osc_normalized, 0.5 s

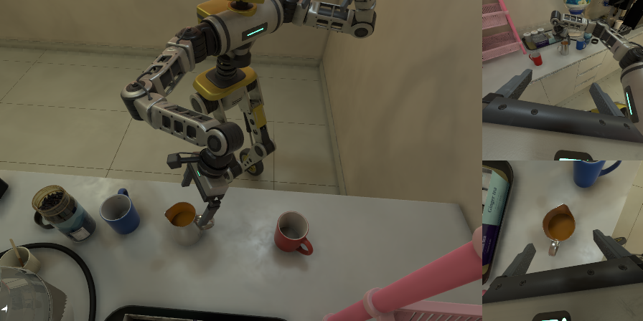R 461 -514 141, -10 -40 -91, -97 25 0, 110. L 312 68 396, 23 -87 -43, -96 -14 -22, 110. Camera 777 -654 749, -44 41 -80, 65 76 2

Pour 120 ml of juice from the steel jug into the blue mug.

[-0.024, -0.179, -0.417, 0.005, 0.005, 0.021, -1.00, 0.000, 0.000, 0.000, 0.000, 0.000, 0.000, -1.00]
